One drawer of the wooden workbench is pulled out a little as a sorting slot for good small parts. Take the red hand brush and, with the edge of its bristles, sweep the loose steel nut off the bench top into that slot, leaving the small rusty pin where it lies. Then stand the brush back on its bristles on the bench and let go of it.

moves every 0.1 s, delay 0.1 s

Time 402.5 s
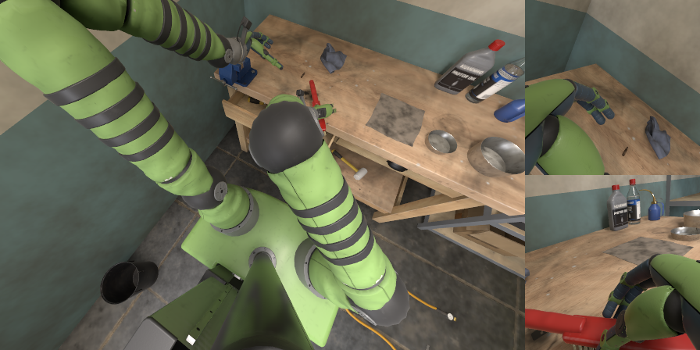C568 R562656389510576564598483504035t515520647i522569644m506570644e511554285 L513608410582553521527495404118t515527641i523390644m506390644e436520310

hold
hold
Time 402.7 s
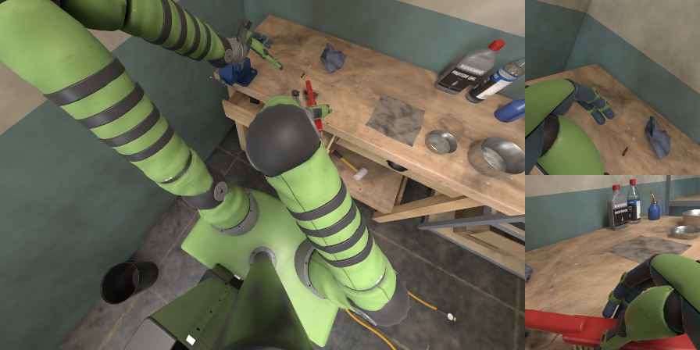C568 R558656389510576564598483504035t514520647i522569644m506570644e510554284 L513608410582553521527495404118t515527641i523390644m506390644e436520310

hold
hold
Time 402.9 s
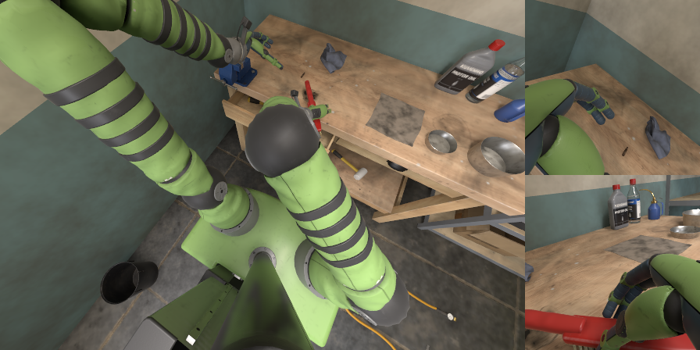C568 R558656389510576564598483504035t514520647i522569644m506570644e509554284 L513608410582553521527495404118t515527641i523390644m506390644e436520310

R500492499
R501484500
R507471503500502500500
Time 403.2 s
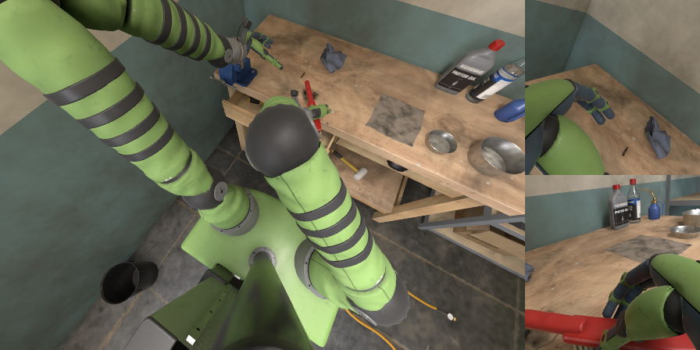C568 R558656389510576564598483504035t514520647i522569644m506570644e510553284 L513608410582553521527495404118t515527641i523390644m506390644e436520310

R516463508500505501500
R531467518501510502500
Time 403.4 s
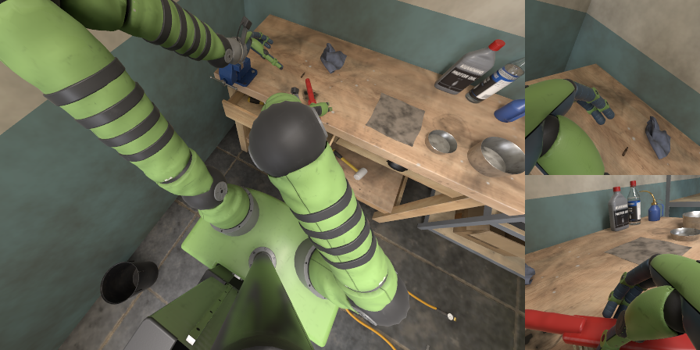C568 R559651389511576564599483503035t514520647i522569644m506570644e515549283 L513608410582553521527495404118t515527641i523390644m506390644e436520310

R545478527501514503500e539496525
R554489533501517504500e539509535
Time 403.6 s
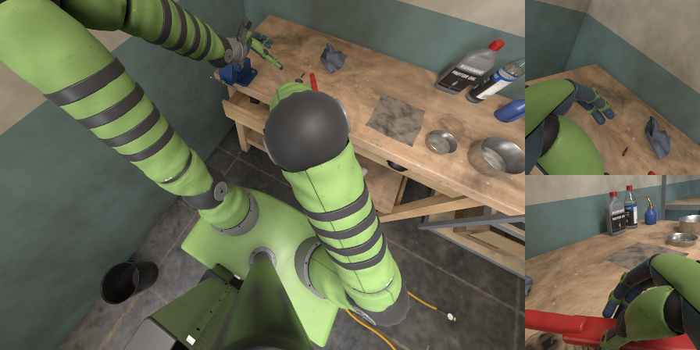C568 R562646391513576563599484500035t514520647i522569644m506570644e518547284 L513608410582553521527495404118t515527641i523390644m506390644e436520310

R558495536502517504500
R559497536502518504500
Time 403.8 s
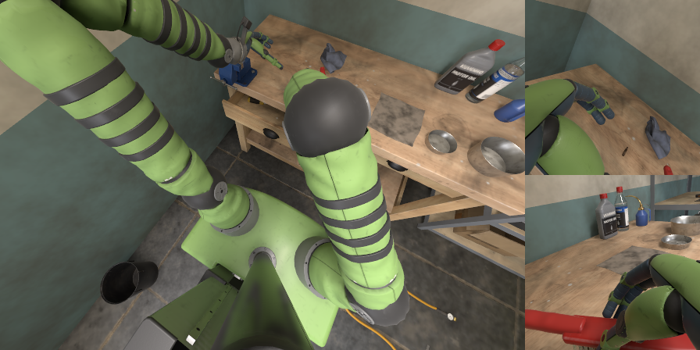C568 R570644397517576562599486490035t514520647i522569644m506570644e524548290 L513608410582553521527495404118t515527641i523390644m506390644e435520310

R560498536502518504500
R559499536502518504500
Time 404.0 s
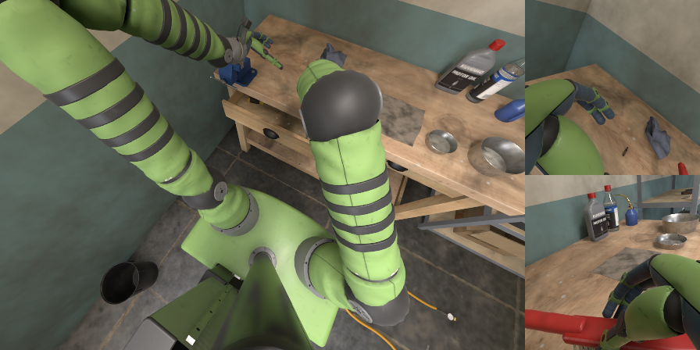C568 R583644405523576561597489478035t514520647i522569644m506570644e535553300 L513608410582553521527495404118t515527641i523390644m506390644e435520309

R560499536502518504500e545534539
R559499536502518504500e545541538
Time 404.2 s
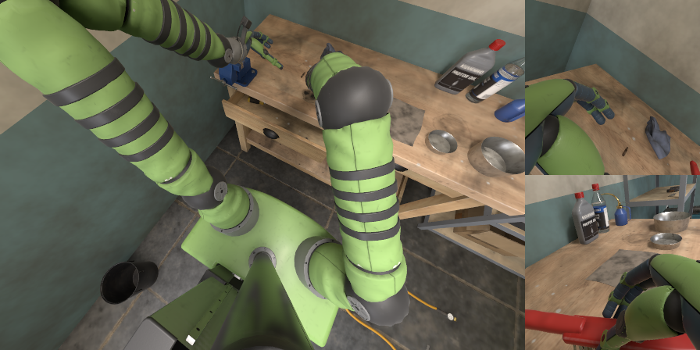C568 R590644409526576559595491470035t514520647i522569644m506570644e539555303 L513608410582553521527495404118t515527641i523390644m506390644e435520309

R558501536502517504500e545548537
R551512531502515504500e541553534
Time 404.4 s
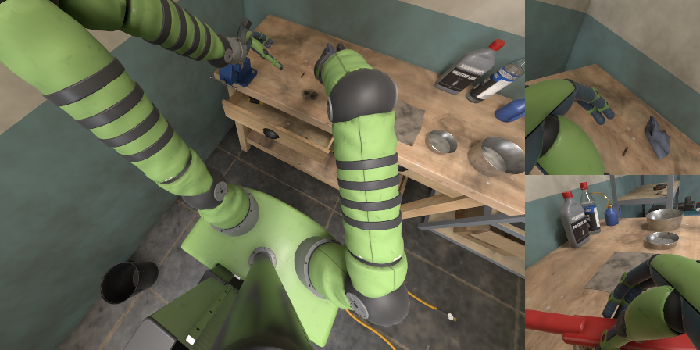C568 R603644417532577556590494457035t514520647i522569644m506570644e550565312 L513608410582553521527495404118t515527641i523390644m506390644e435520309

R542523525502512503500
R526529515501508502500
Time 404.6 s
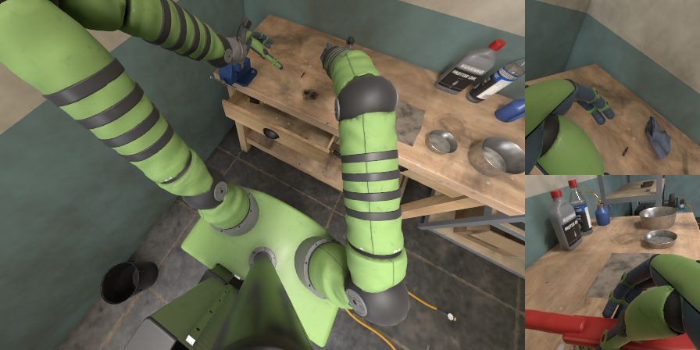C568 R612646422535577554586496450035t514520647i522569644m506570644e556574318 L513608410582553521527495404118t515527641i523390644m506390644e435520309

R513527507
R505520502501501500500
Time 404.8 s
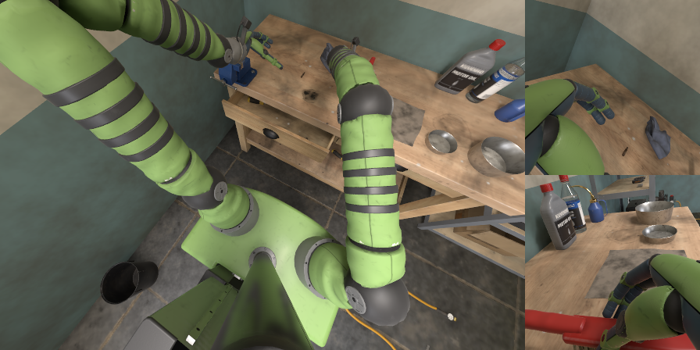C568 R616652425536577552584497446035t514520647i522569644m506570644e559581320 L512608410582553521527495404118t515527641i523390644m506390644e435520309

R501513499
hold
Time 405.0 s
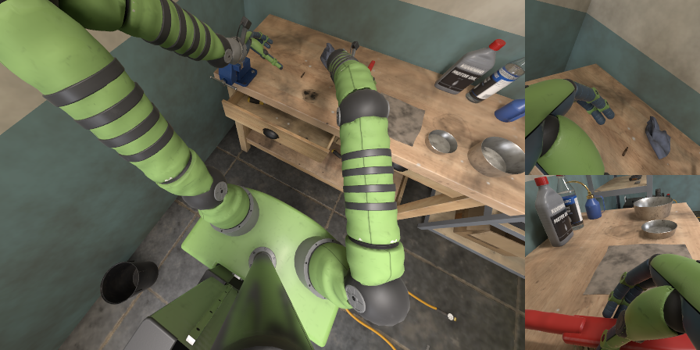C568 R616655425537577552584497445035t514520647i522569644m506570644e559582321 L512608410582553521527495404118t515527641i523390644m506390644e435520309

R500502498
hold
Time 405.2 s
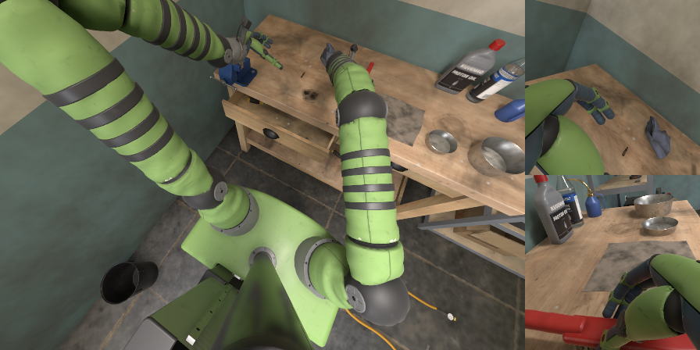C568 R616657425537577552584497445035t514520647i522569644m506570644e559583321 L512608410582553521527495404118t515527641i523390644m506390644e435520309

hold
R500499499t502515500i499489497m500493497
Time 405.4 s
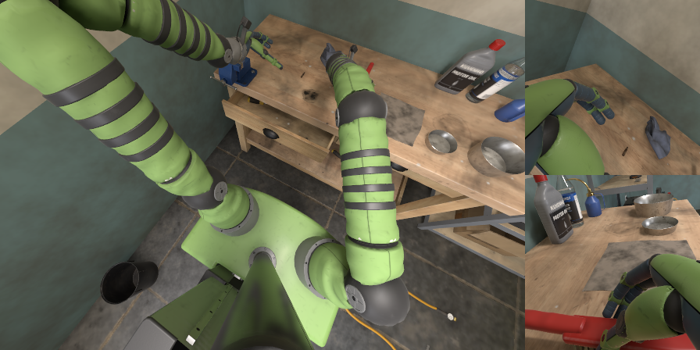C568 R616657425537577553584498445035t514520647i522569644m506570644e559583321 L512608410582553521527495404118t515527641i523390644m506390644e435520309

Rt500501500i500499500m500499500
Rt500499500i500501500m500501500
Rt500499500i500501500m500501500
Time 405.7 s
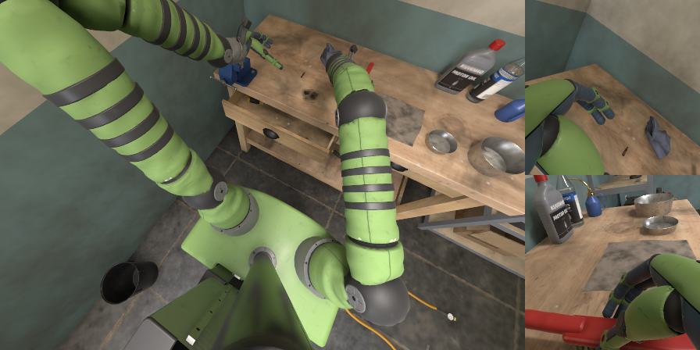C568 R616657425537577553584498445038t514518647i523570644m506571644e559583321 L513608410582553521527495404118t515527641i523390644m506390644e435520309

Rt500499500i500502499m500502499
Rt500498500i500502499m500502499
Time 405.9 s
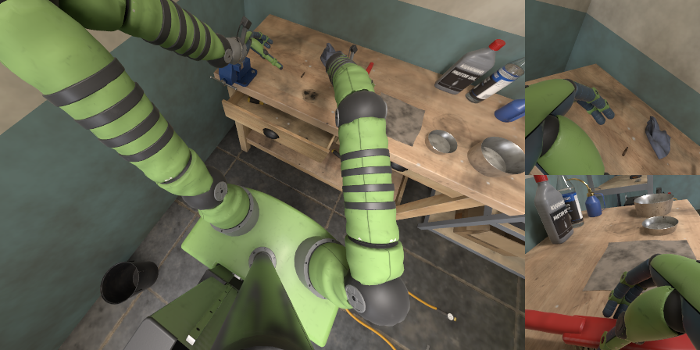C568 R616657426537577553584498445040t514517647i523571644m506572644e559583321 L513608410582553521527495404118t515527641i523390644m506390644e435520309

Rt501491500i500506500m500505500
Rt501489499i500504500m500503500
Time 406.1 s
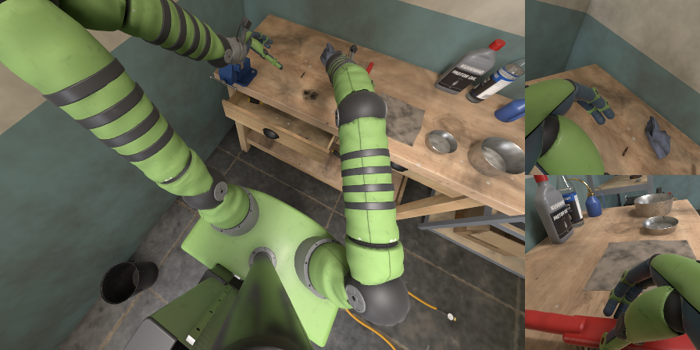C568 R616657426537577553584498445045t514514647i523574643m506574644e559583321 L513608410582553521527495404118t515527641i523390644m506390644e435520309

Rt501493499i500501500m500501500
Rt500498499m500499500
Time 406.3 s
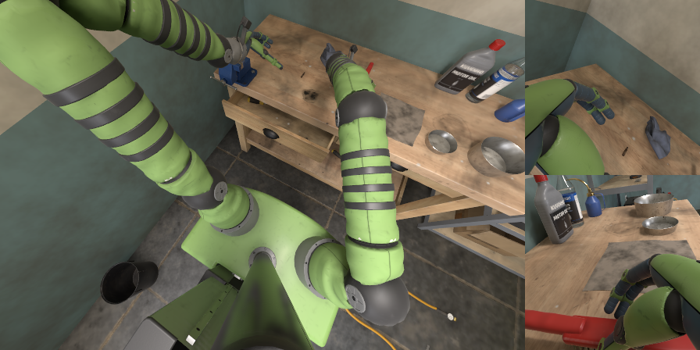C568 R616657425537577553584498445054t515507647i523576644m506576644e559583321 L513608410582553521527495404118t515527641i523390644m506390644e435520309

R500496497t500496499i500503500m500503500
R497492494
R493482488t500494499i500506500m500506500
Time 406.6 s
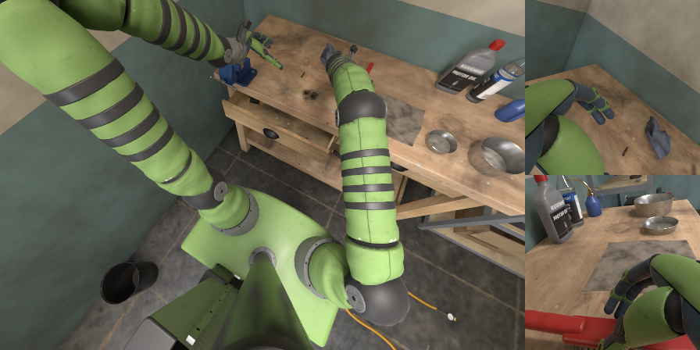C568 R616656425537577553584497445057t515505646i523577643m506577644e559582321 L513608410582553521527495404118t515527641i523390644m506390644e435520309

R488471481t500492498i500508500m500508500
R484458476t500495499i500504500m500505500e484456480
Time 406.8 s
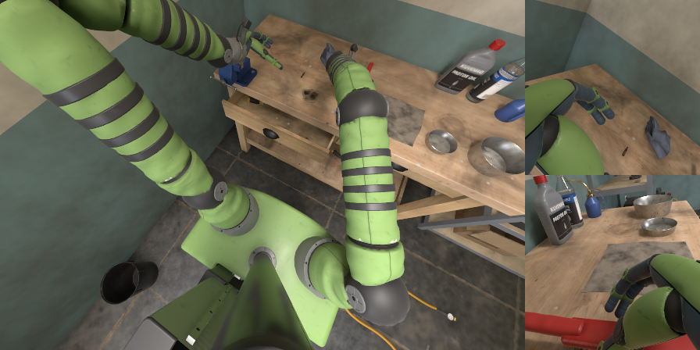C568 R616655424537577553584498445062t515503645i523579643m506579644e558580320 L513608410582553521527495404118t515527641i523390644m506390644e435520309

R483448473t500492498i500507500m500507500e484452476
R483443474t500496499i500503500m500503500e486453474
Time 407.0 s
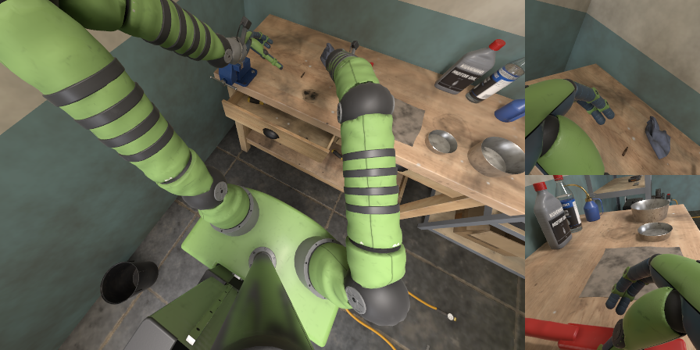C568 R612647420536577553584498446071t515498645i523584643m506585644e554569315 L513608410582553520527495404118t515527641i523390644m506390644e435520309

R485444476t500493499i500507500m500506500e490458474
R488452480t500496499i500503500m500503500e494467478
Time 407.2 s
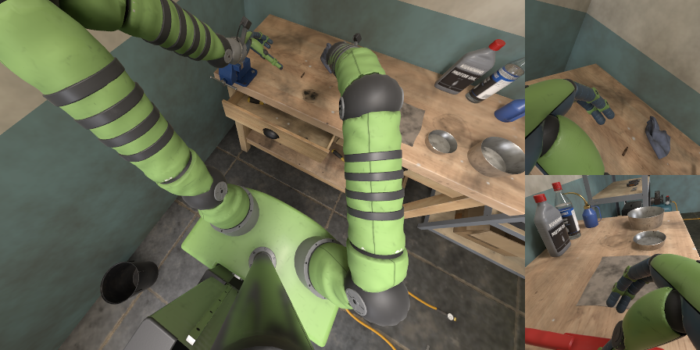C568 R610637416536577553584498446078t515495644i523587644m506588644e553561310 L513608410582553520527495404118t515527641i523390644m506390644e435520309

R491464485t500495499i500504500m500504500e496477484
R495477490
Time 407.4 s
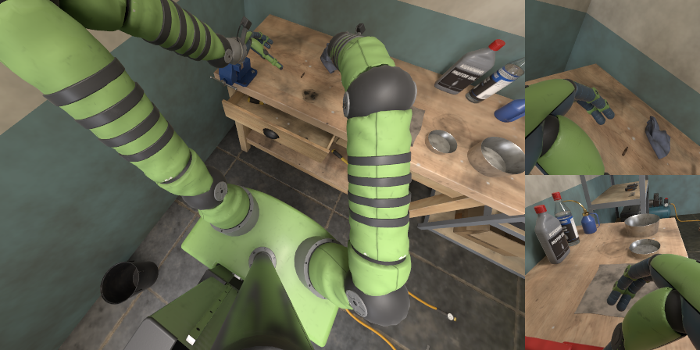C568 R608631413536577553584498446084t515492643i523590644m506590644e552558308 L513608410582553520527495404118t515527641i523390644m506390644e435520309

hold
hold
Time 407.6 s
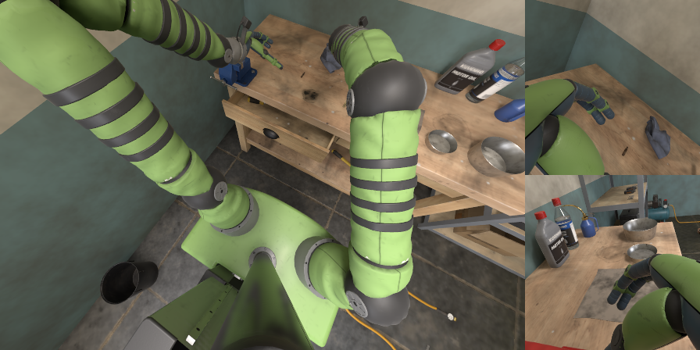C568 R607626411537577553584498445087t515489643i523592644m506592644e552554306 L513608410582553521527495404118t515527641i523390644m506390644e435520309

hold
hold
